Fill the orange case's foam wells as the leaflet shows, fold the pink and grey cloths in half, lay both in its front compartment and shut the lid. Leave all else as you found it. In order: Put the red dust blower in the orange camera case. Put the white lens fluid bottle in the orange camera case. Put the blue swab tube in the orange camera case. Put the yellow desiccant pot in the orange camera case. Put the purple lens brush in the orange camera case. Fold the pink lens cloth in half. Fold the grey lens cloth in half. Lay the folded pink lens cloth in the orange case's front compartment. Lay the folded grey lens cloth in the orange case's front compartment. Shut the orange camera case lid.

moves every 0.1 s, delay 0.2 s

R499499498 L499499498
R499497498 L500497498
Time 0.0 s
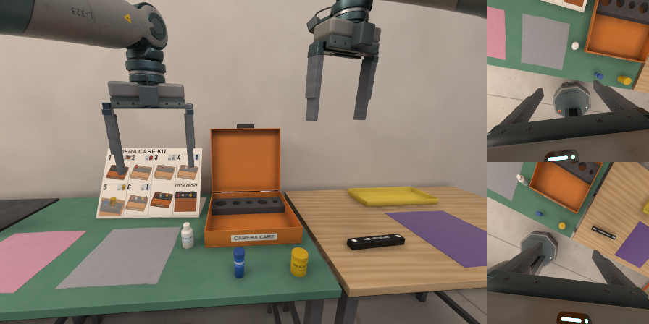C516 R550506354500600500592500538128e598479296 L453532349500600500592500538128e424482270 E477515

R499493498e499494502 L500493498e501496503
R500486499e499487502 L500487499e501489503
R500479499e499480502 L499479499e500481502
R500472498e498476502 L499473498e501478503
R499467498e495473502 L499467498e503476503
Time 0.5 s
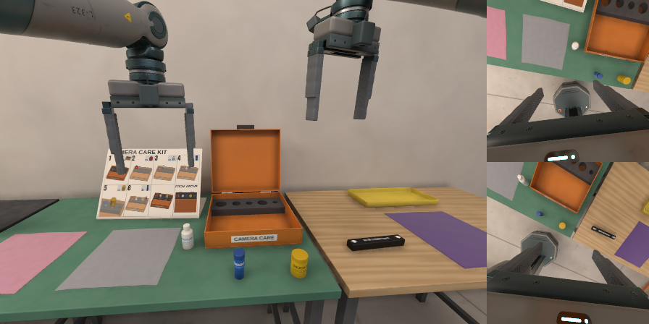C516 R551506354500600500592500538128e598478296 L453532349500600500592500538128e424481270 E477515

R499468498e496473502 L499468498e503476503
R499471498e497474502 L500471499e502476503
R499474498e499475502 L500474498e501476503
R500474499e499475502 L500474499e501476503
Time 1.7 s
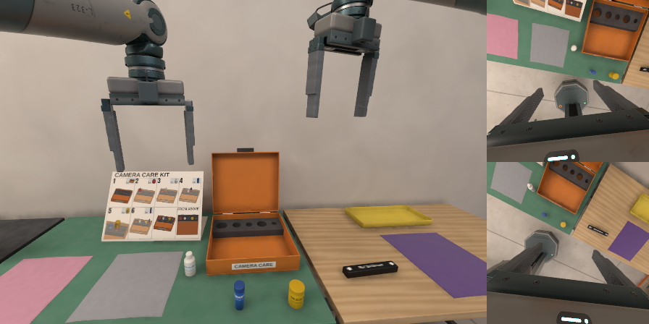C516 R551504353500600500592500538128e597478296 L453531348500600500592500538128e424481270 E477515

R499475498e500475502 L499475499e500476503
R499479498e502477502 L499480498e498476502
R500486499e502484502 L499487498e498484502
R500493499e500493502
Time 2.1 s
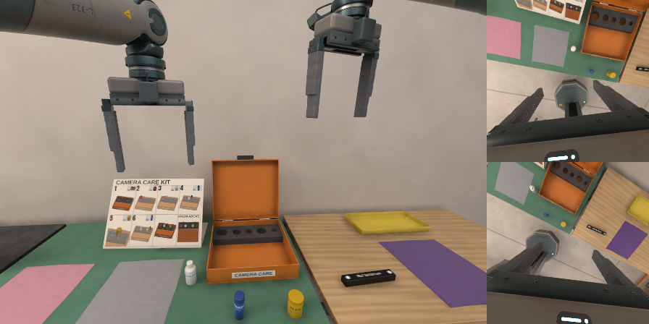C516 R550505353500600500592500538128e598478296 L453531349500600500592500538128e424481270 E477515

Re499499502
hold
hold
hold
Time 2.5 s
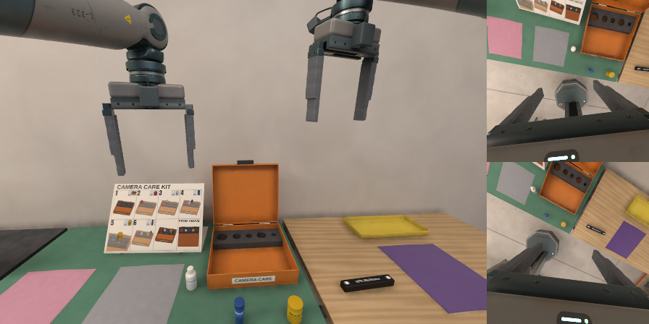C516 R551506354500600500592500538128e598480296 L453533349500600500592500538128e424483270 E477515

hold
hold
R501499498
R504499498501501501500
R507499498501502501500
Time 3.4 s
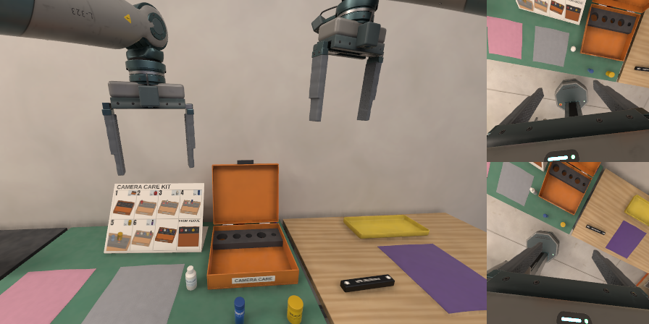C516 R553506353498600501593501537128e602481294 L453532349500600500592500538128e424483270 E477515

R520503497503504504500e520508489
R522505497503505505500e523509488
R524506498504505505500e526511487
R526508497504505506500e528514486
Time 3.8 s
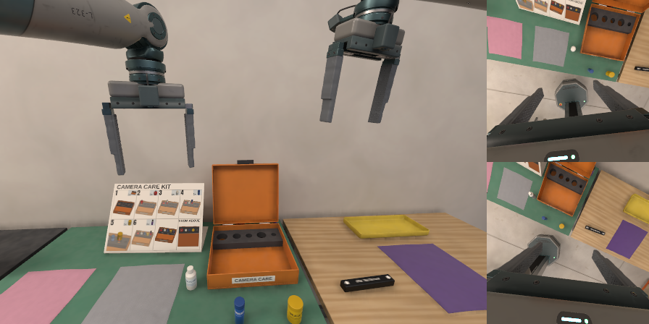C516 R560507353494600505595504532128e609483289 L453532349500600500592500538128e424483270 E477515

R526509497504505507500e529516485
R527512496503505508500e530519485
R526514497504505508500e531522485
R525517497504505508500e532525485
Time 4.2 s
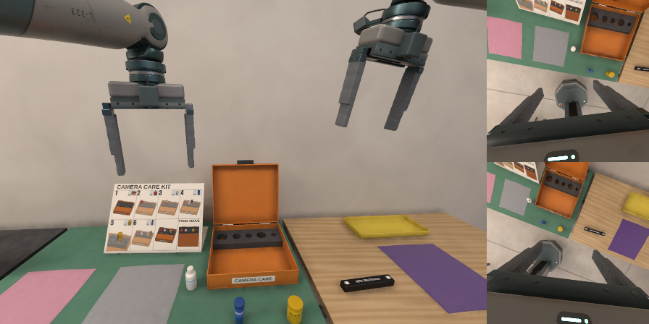C516 R569511353486599510596511527128e620488284 L453532349500600500592500538128e424483270 E477515

R523520497504504509500e533528486
R521523498503504510500e533531487
R518525498503503511500e532534488
R514527499503502511500e531537490
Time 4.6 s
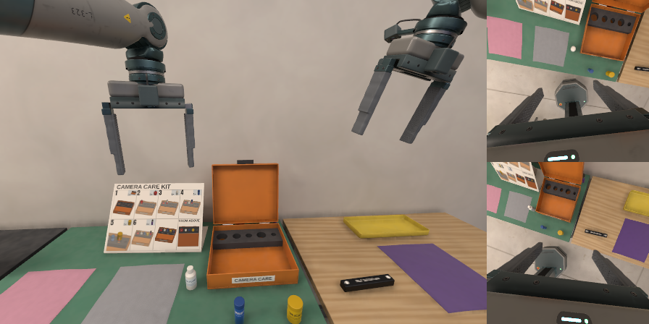C516 R578517352477596516596520522128e632498278 L453532349500600500592500538128e423483270 E477515

R510529499503502511500e530540492
R506531500503501511500e528542495
R503532502503500511500e525544498
R499534504502499511500e523547502
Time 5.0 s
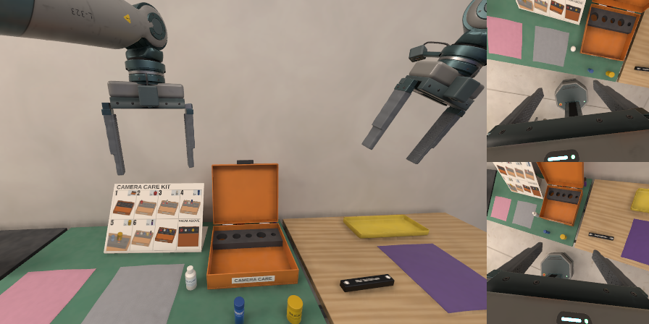C516 R583528352464591520593532520128e642512274 L453532349500600500592500538128e423483270 E477515

R494534505502498510500e520547505
R488535505502497510500e517548509
R482534505503496510500e513547512
R478533505502496509500e510547515
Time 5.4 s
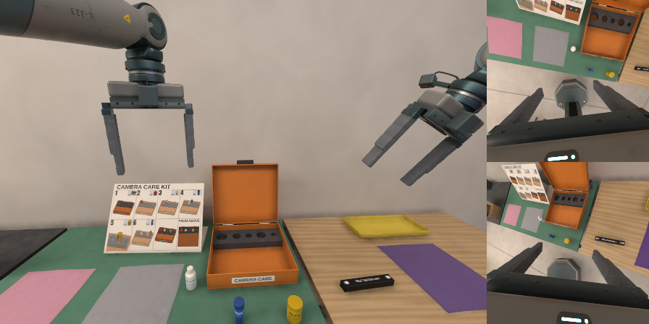C516 R583540354452585522587544522128e650529275 L453532349500600500592500538128e423483270 E477515

R478532505501496507500e506545520
R477531506499497506500e502542524
R475531507499496505500e499542527
R471529507499496504500e495539531
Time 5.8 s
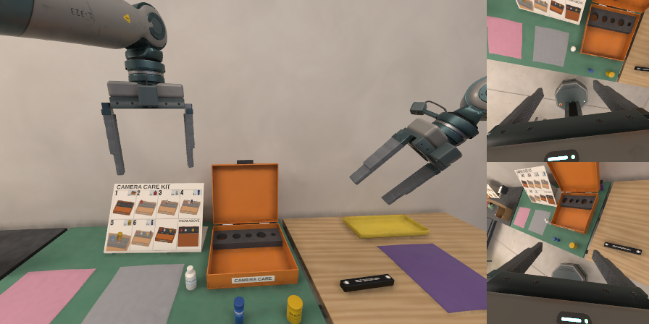C516 R576552357442579522581552527128e653544281 L453532349500600500592500538128e423483270 E477515

R467526506499495502500e491537535
R462523505500494501500
R459520504500493501500e484528539
R457516504501493500500e482523539 Le502501503
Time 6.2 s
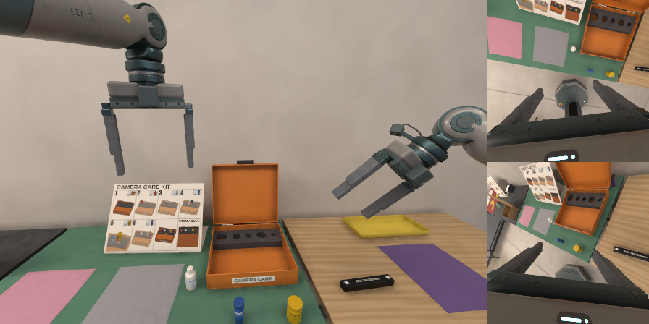C516 R566562360437576517577556530128e650557292 L453532349500600500592500538128e423483270 E477515

R459514504501494498500e478518539
R461514505501495495500e477511540 Le501502503
R462513505500495493500e474507541 Le501503503
R466511506500496492500e474501537 Le501505504
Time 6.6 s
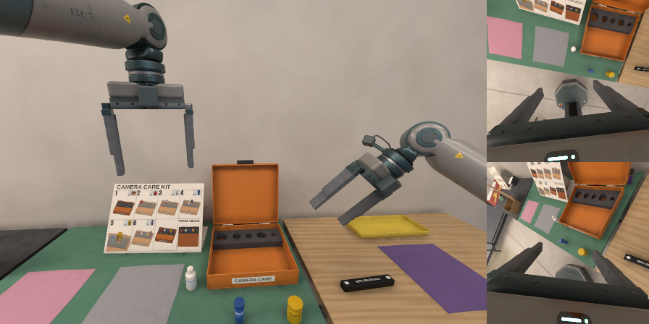C516 R552569362437577513575555537128e644564305 L453533349500600500592500538128e423482270 E477515

R468508505501497492500e472498535
R469505505503497491500e473495532
R470503504504497491500e473490530
R472500504504498490500e474487528
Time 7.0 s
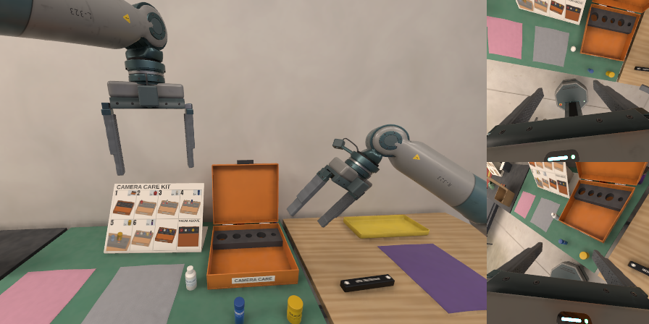C516 R540573364444582510578548540128e635563318 L453532348500600500592500538128e423483270 E477515

R473498503505498490500e474485526
R475497503505499490500e474484524
R477496503506499490500e474483522
R479494504506500491500e475480519
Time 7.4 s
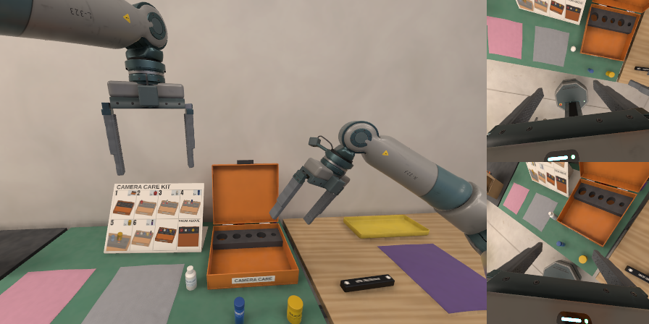C516 R530574366454588513582536545128e625558328 L453532348500600500592500538128e423483270 E477515

R481492503507500491500e477479516
R483492503507500491500e479477513
R485492502507500492500e478479512
R487491502506500492500e481480510
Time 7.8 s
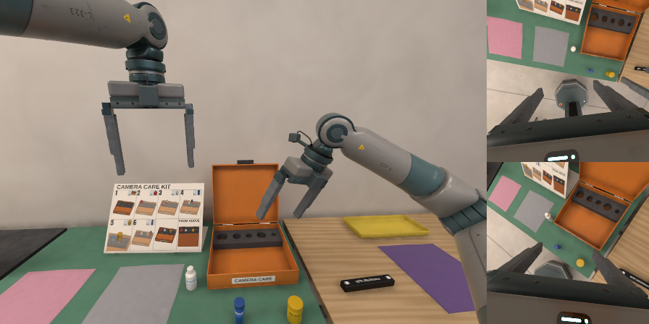C516 R523572368464591519585523547128e617550334 L453532348500600500592500538128e423483270 E477515

R489491502506501493500e481482509
R490491502506501494500e485482506
R492492501506501494500e486484505
R493492501505501495500e488485504
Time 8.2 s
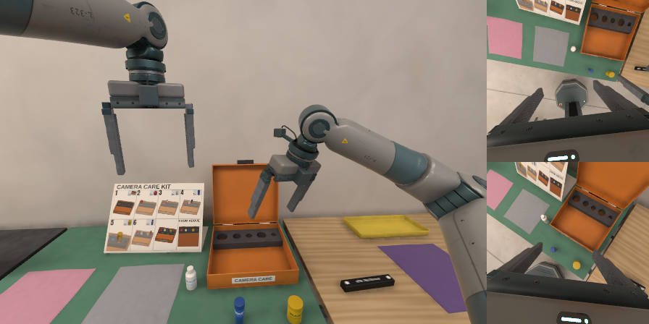C516 R519569369473593526587512548128e611543337 L453532348500600500592500538128e423483270 E477515

R494493500505501496500e490488503
R495493500504501497500e491491503
R496495500503500497500e493492502
R497495500502500498500
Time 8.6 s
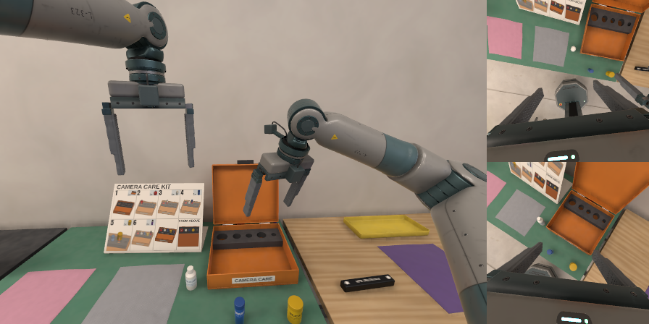C516 R517567370479592532588503547128e607539338 L453532348500600500592500538128e423483270 E477515

hold
hold
hold
hold
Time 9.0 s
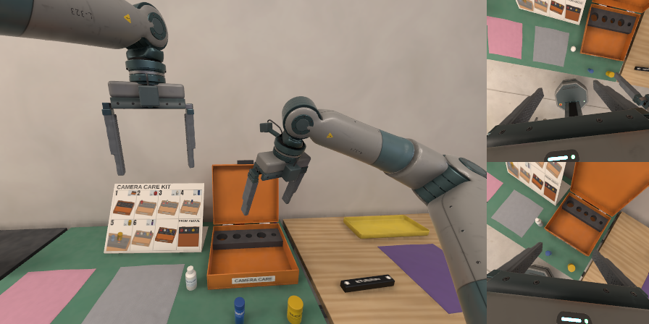C516 R516566370481592534588501547128e606537338 L453533348500600500592500538128e423483270 E477515

hold
R499498497
hold
R499497497
R499498498
hold
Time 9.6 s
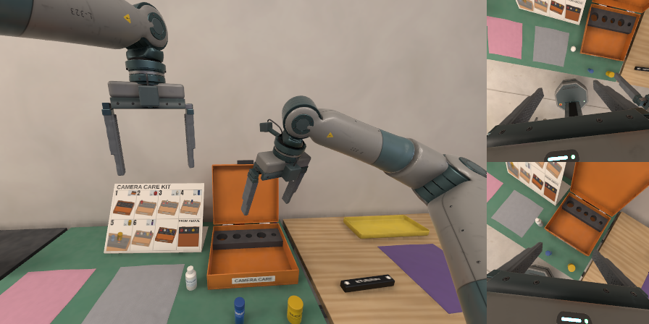C516 R516566370481592534588501547128e606537338 L453533348500600500592500538128e423483270 E477515

hold
B502500498
B508499492
B517498483
B527497473
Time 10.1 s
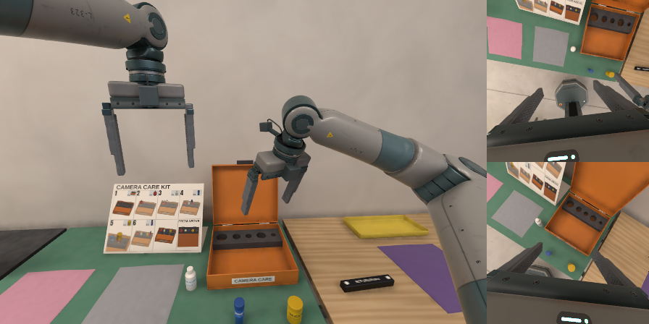C515 R516566370481592534588500547128e606537339 L453532349500600500592500538128e423483271 E477515

B536497464
B543496456
B549494451
B552493447
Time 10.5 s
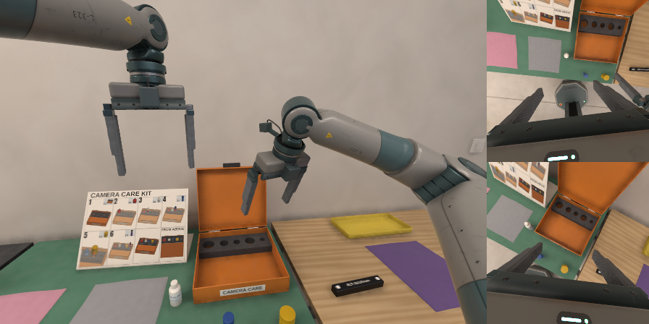C516 R516566371481592534588501547128e606537339 L453533349500600500592500538128e424483271 E477515

B554493445
B554493445
B552494448
B548494451
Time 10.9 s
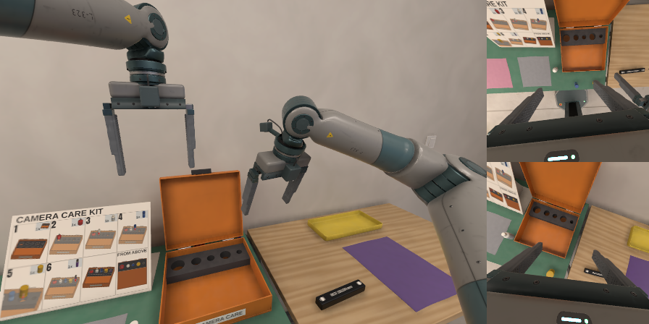C516 R516566370481592534588501547128e606537338 L454533349500600500592500538128e424483270 E477515

B542495457
B535496464
B527498472
B518499482
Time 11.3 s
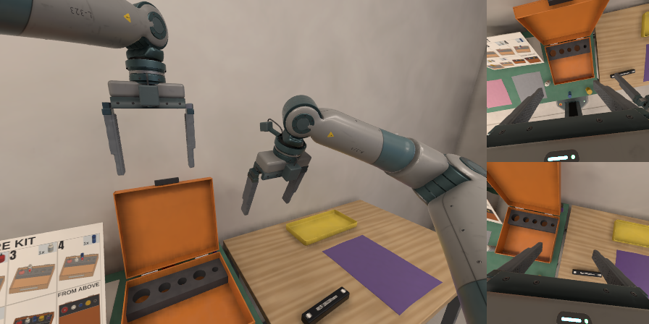C516 R516566369481592534588501547128e606537337 L454533348500600500592500538128e423482269 E477515

B508499492
hold
hold
hold
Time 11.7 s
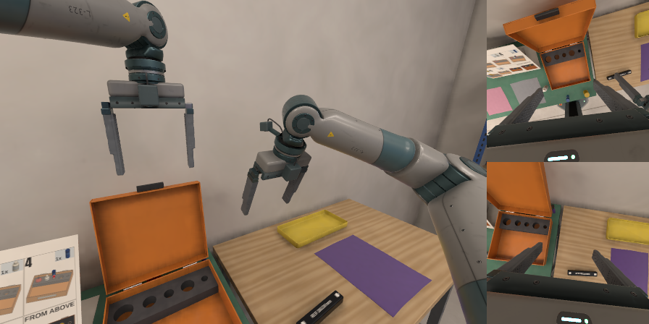C516 R516566369481592534588501547128e606536337 L453532348500600500592500538128e423482269 E477515

hold
hold
hold
hold
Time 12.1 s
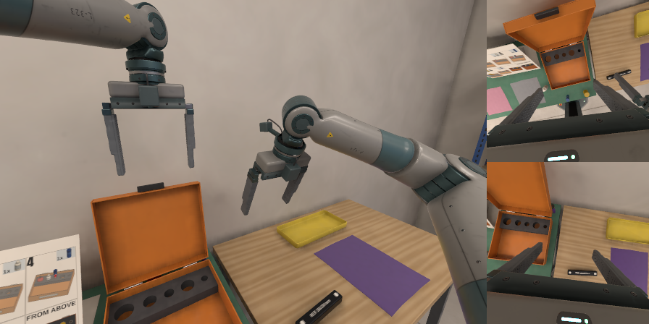C516 R516566370481592534588501547128e606537338 L453533349500600500592500538128e423483270 E477515

hold
E506507
L499500499 E524530
E549561
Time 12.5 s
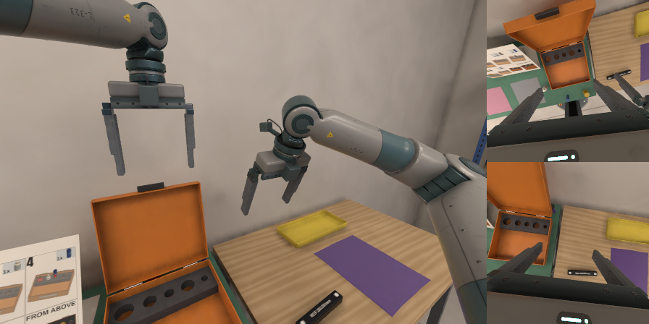C516 R516566370481592534588501547128e606537338 L454532349500600500593500538128e423483270 E477515

E570588
E578597
E567584
E543554
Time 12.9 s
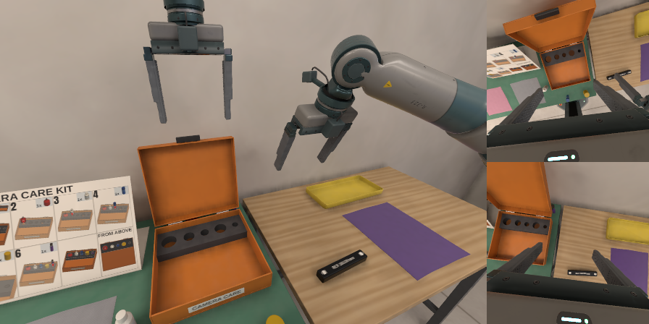C533 R551558363490592538597501524128e631528310 L485524357500600500599500515128e437475288 E491533

R499499499
hold
hold
hold
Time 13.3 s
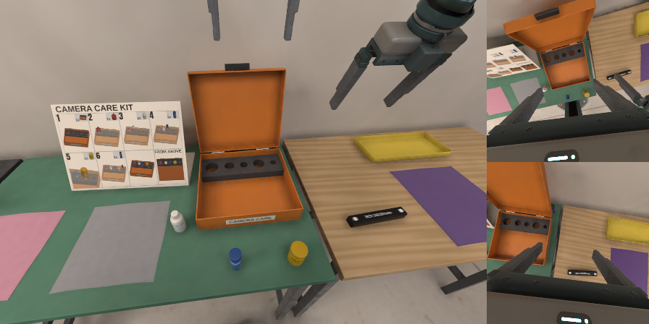C544 R571553356496592539599501510128e642524292 L505520360500600500600500500128e447470299 E500543

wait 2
R487496506502500500500 L488508496501500500496
R474493515503500500495 L476517494502499500489
R457488524505500500500 L460527492503498500500
R447486530506500500492 L450534491503498500493
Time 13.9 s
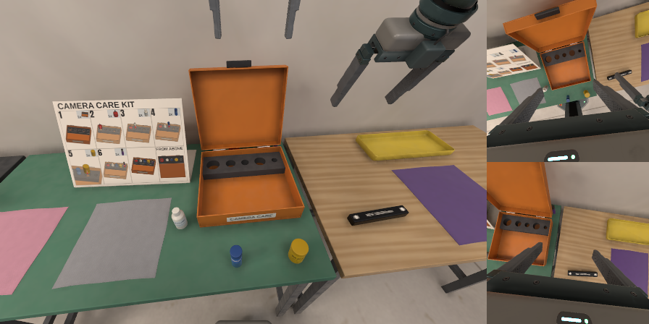C544 R568552358495591540600501510128e639523294 L502522359499600501600501500117e442469298 E500544

R442484534508500501500 L446538490504498500500e439502494
R442484535508500501490 L447539488504498500494e439506494
R443484534508500501500 L448539488504498500500e442507493
R443484534508499501496 L448538488504498500493e443511493
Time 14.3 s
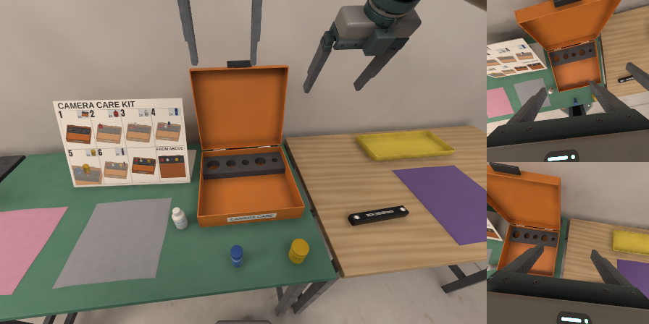C544 R550548369495588547600500510117e626518307 L485535356499600506600500503104e422468295 E500544

R442484534509499501500 L447539489504498500500e443516494
R442484535509499501497 L446539489504498500493e440525498
R442483535509500501500 L446539489504498500500
R442483535509500501497 L446539489504498500494e444530495
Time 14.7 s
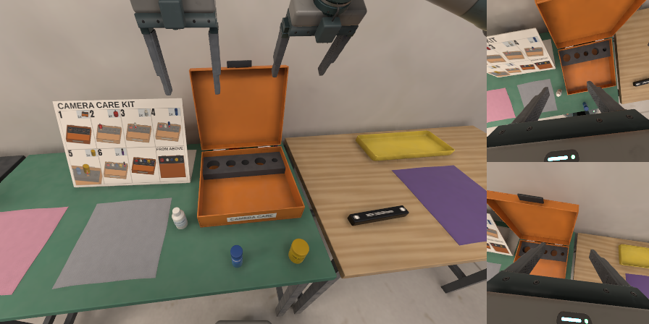C544 R530543382494584554599500510110e609513317 L467549353499599511600500505090e401473292 E500544

R442483535509500501500 L447539489503498500500e446531492
R444485535509500501500 L448539489503498500493e445539494
R448491537508500501500 L448539489504498501500e446541492
R454500539507500501500 L450538490504498501497e447547492
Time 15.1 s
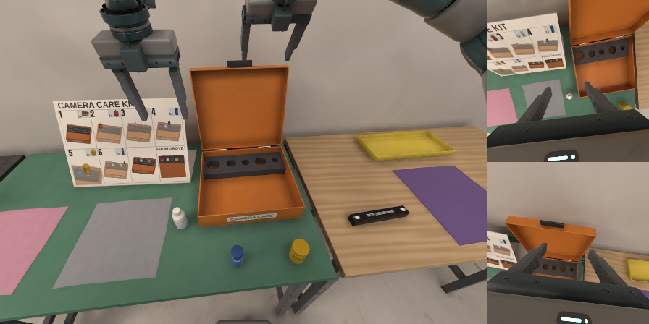C544 R510537395494578562599500510107e590510324 L448563350499599515600500508077e381483289 E500544

R469510535 L458531491503498501500e458540491
R484515527503499500497 L469523493502498500500
R497512516 L484512495
L495504497
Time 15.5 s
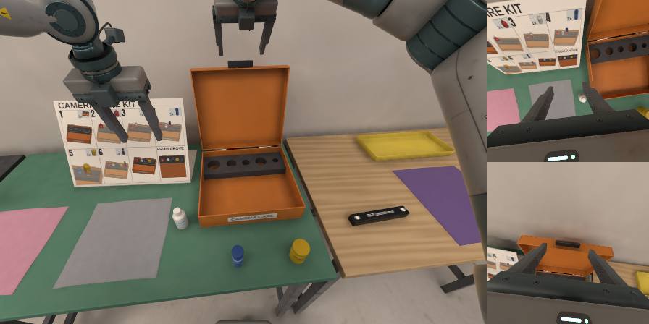C544 R497539407494575566599499510104e576512328 L433576347499598519599499510074e366498285 E500544

R503500501501500501500
L500499499500500501500
hold
L500499499
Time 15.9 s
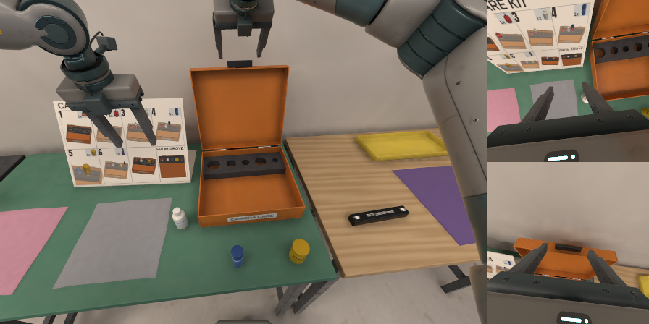C544 R497541409493574567599500510104e576513329 L431577346498598520599500511074e363499284 E500544

hold
hold
R502499498
hold
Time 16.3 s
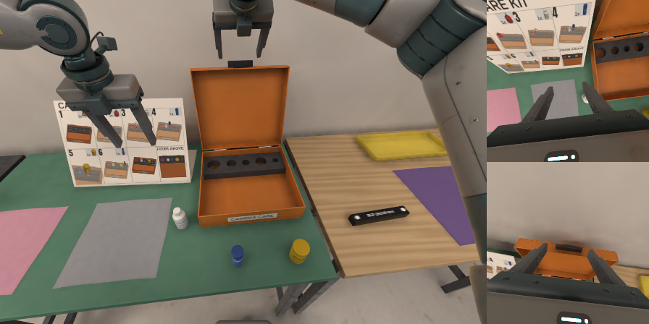C544 R497541409493574567599500510104e576513329 L431577346498598520599500511074e364499284 E500544

hold
L502498498
hold
hold
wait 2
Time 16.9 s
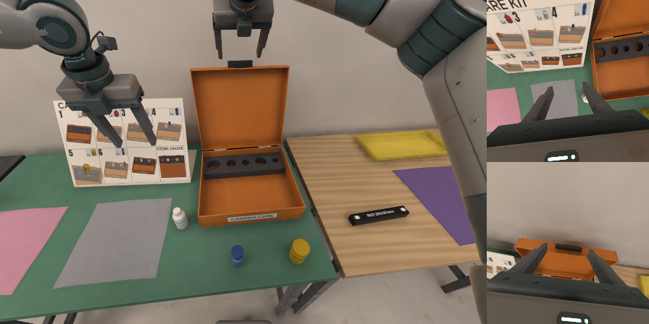C544 R497541409493574567599500510104e576513329 L431577346498598520599500511074e364499284 E500544

R501504504
R501510509500500500497
R500516514
R500517515
R500516514
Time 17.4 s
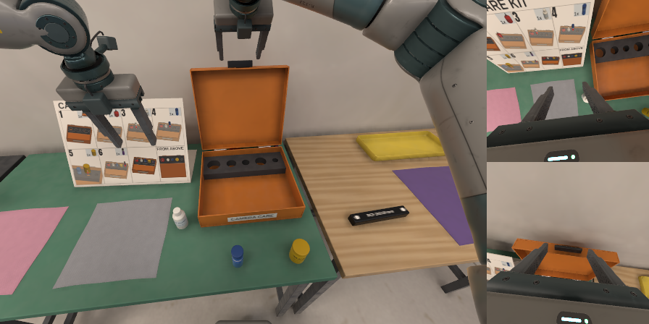C544 R497544412493574566599500510101e575515329 L431577346498598520599500511074e364499284 E500544

R500512511
R501507506
R501503502501500500497
hold
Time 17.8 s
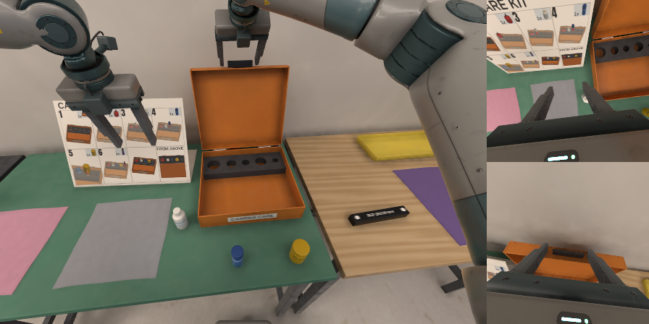C544 R497549416493574566599500510101e573518331 L431577346498598520599500511074e364499284 E500544

R501499499500500500497
hold
R501499499500500500497
hold
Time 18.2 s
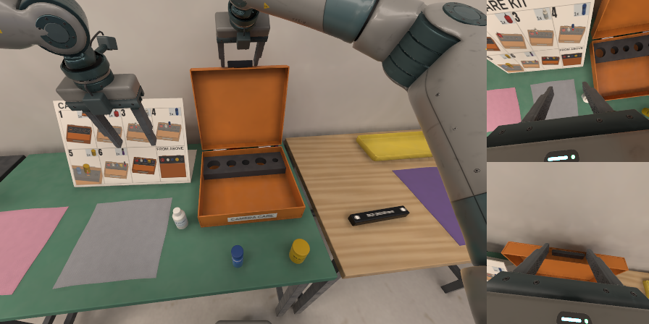C544 R497550417493574567599500510095e573519331 L431577346498598520599500511074e364499284 E500544

R502499498500500500497
R502499499
R502499499500500500497
R501499499
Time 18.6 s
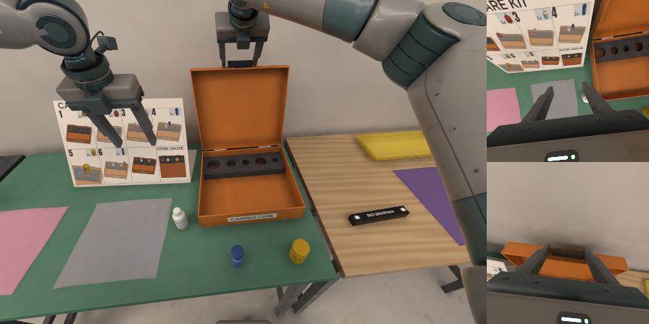C544 R497550417493574567599499510089e573519331 L431577346498598520599500511074e364499284 E500544

R501499498500500500497
hold
R501499498500500501497
R501499499
